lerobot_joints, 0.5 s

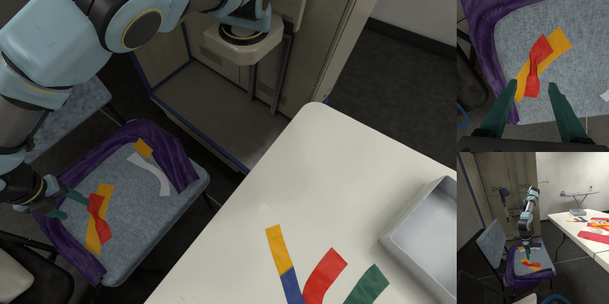R joints 72 61 -36 75 39 55 77, 147 -786 517, 0 -2 -100, 21 98 -2, 50. Torso joints 347. Camera 557 -605 1085, -34 31 -89, 74 67 -5
{"j1.pos": 71.7, "j2.pos": 60.7, "j3.pos": -35.5, "j4.pos": 75.3, "j5.pos": 38.7, "j6.pos": 54.7, "j7.pos": 77.0, "grip.pos": 62, "t1.pos": 347.1}

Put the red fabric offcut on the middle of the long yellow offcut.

{"j1.pos": 71.4, "j2.pos": 59.5, "j3.pos": -36.0, "j4.pos": 75.3, "j5.pos": 38.0, "j6.pos": 56.1, "j7.pos": 77.4, "grip.pos": 62, "t1.pos": 347.1}
